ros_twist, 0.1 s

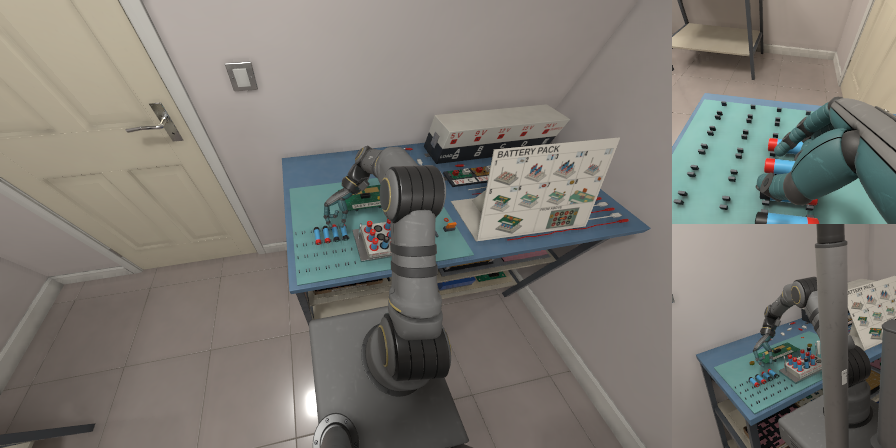R 435 69 90, -61 4 -79, 28 95 -16, 12, tips 13 22 105, 13 57 105, 6 36 61. Base. Camera 13 145 652, 60 -11 -80, -18 -98 0

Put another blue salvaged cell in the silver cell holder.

twist: {linear: {x: 0.076, y: 0.149, z: -0.111}, angular: {x: -0.01, y: 0.23, z: 0.66}}
gripper: {position: 0.012}
thumb: {thumb_x: 0.000, thumb_y: 0.000, thumb_z: 0.000}
index: {index_x: 0.000, index_y: 0.000, index_z: 0.000}
middle: {middle_x: 0.000, middle_y: 0.000, middle_z: 0.000}
cmd_vel: {linear: {x: 0.000, y: 0.000}, angular: {z: 0.00}}
